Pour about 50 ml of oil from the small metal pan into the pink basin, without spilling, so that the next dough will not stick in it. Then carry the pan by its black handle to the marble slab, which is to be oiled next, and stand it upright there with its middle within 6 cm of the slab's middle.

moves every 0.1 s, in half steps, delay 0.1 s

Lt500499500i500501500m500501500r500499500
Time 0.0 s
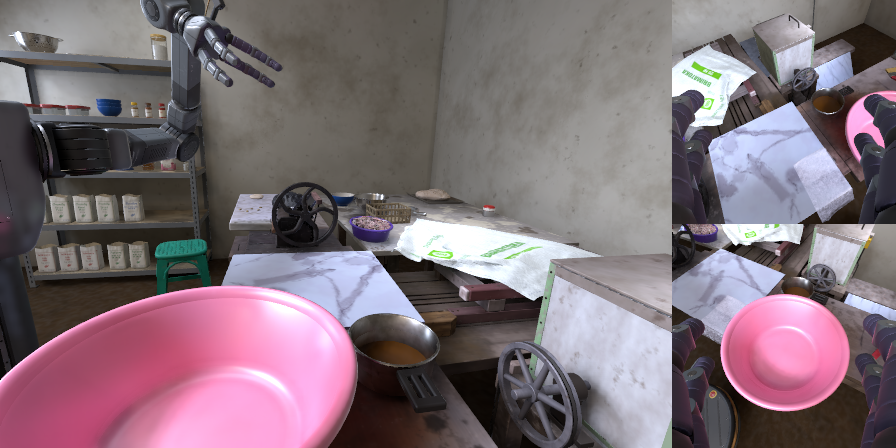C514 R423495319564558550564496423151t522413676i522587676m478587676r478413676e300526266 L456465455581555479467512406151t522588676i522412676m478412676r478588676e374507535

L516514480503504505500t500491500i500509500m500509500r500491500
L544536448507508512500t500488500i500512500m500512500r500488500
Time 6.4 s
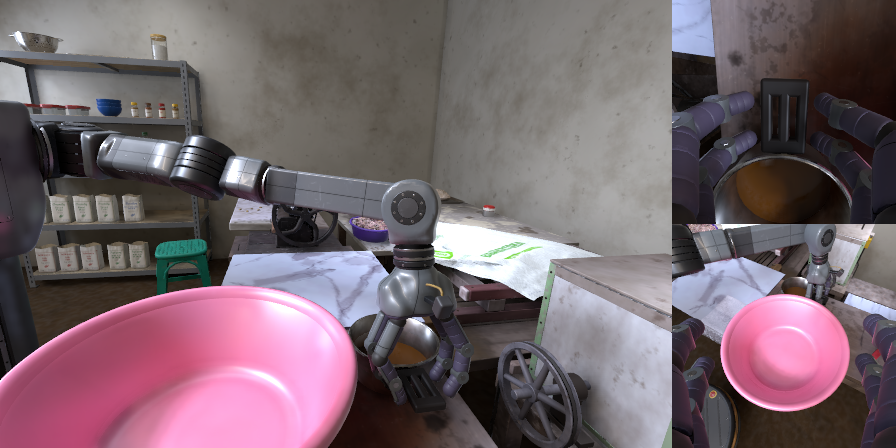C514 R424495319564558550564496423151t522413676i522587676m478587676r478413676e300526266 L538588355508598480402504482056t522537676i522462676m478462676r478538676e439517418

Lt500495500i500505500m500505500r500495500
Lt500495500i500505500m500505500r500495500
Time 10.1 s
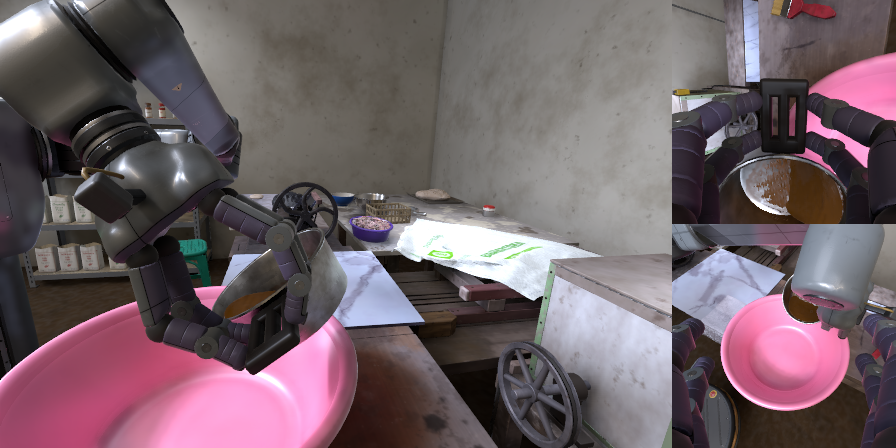C514 R423495319564558550564496423151t522413676i522587676m478587676r478413676e299526266 L489539316563577491422562486040t522529675i522470675m478470676r478530676e442509426

hold
hold
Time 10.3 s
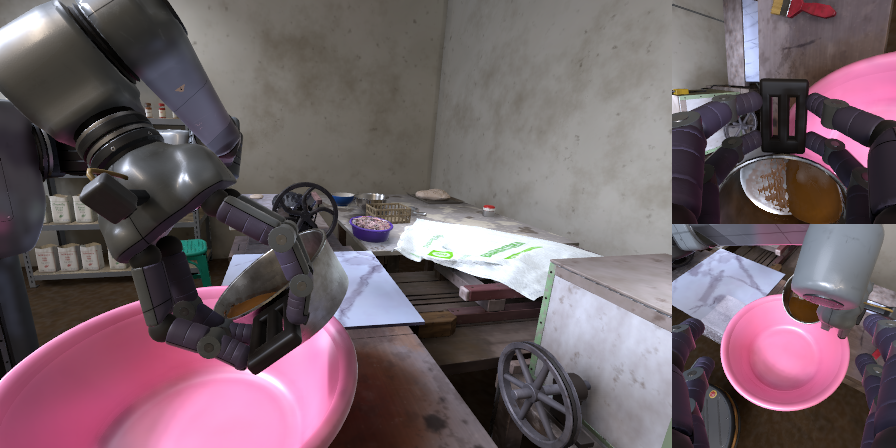C514 R424495319564558550564496423151t522413676i522587676m478587676r478413676e299526266 L490540316562578491422561486040t522529675i522469675m478470676r478530676e442509426

hold
hold
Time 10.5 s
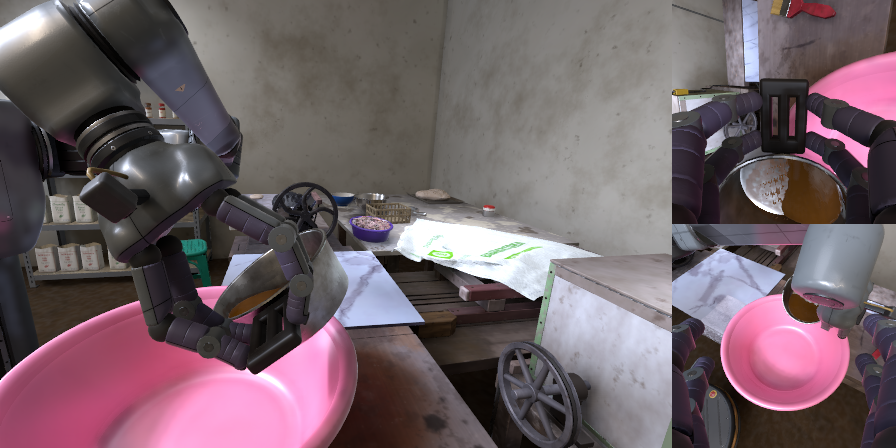C514 R423495319564558550564496423151t522413676i522587676m478587676r478413676e299526266 L490539316562578491422561486040t522529675i522470675m478470676r478530676e442509426

hold
L498496501504500498500
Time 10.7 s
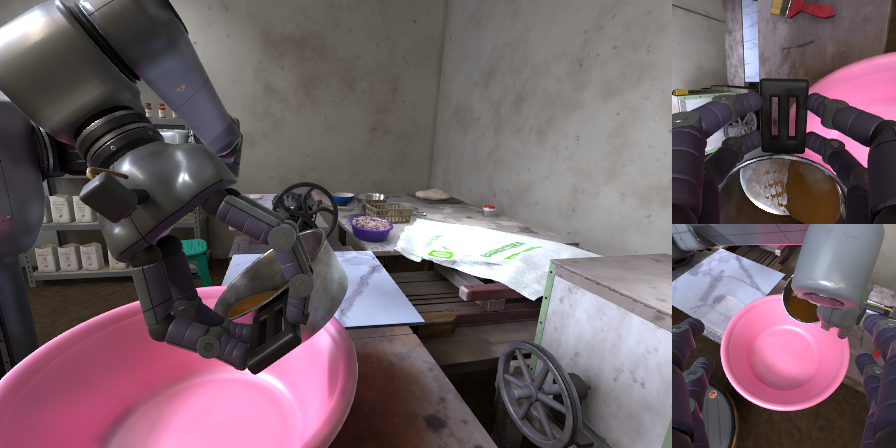C514 R423495319564558550564496423151t522413676i522587676m478587676r478413676e299526266 L490539316562578491422561486040t522529675i522469675m478470676r478530676e442509426

hold
hold
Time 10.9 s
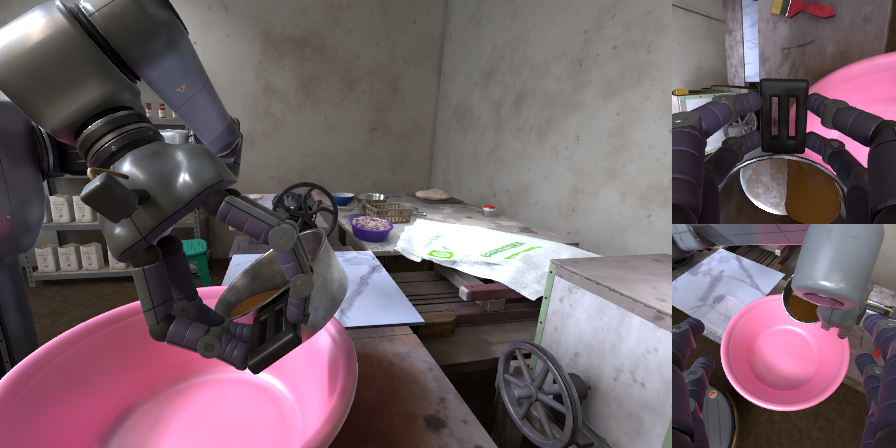C514 R423495319564558550564496423151t522413676i522587676m478587676r478413676e299526266 L490539316563577491422561486040t522529675i522469675m478470676r478530676e442509426

hold
hold
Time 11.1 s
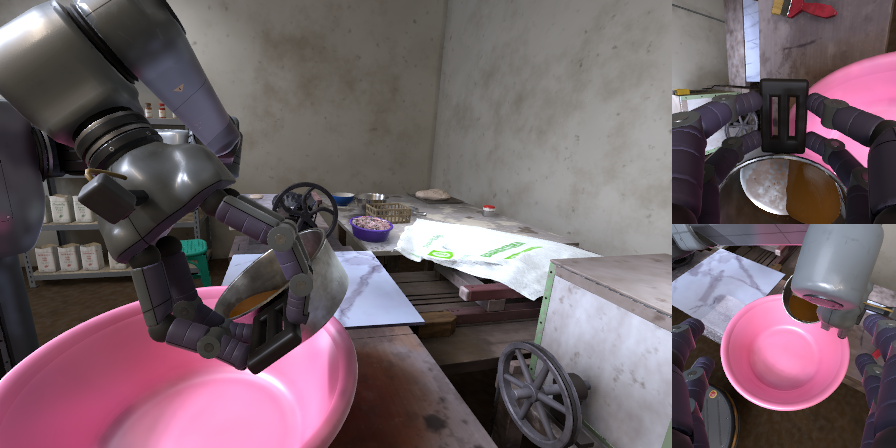C514 R423495319564558550564496423151t522413676i522587676m478587676r478413676e299526266 L490539316563577491422562486040t522529675i522470675m478470676r478530676e442509426

hold
hold
